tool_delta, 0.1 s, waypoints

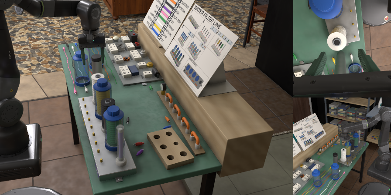R -216 713 1337, 0 100 0, -98 0 -18, 69. Base. Camera 957, 1 56 83, 100 -2 0

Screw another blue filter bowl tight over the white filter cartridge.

R447514497500499451500 B500500500
